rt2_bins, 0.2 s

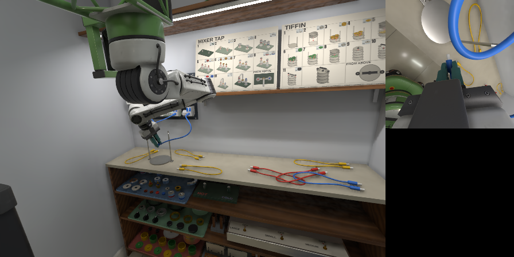R 706 223 155, 40 -17 -90, 79 -44 43, 13. Base. Camera -94 -295 476, 90 34 -26, 34 -94 -7

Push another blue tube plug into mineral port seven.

0 133 130 167 145 118 89 255 128 128 128
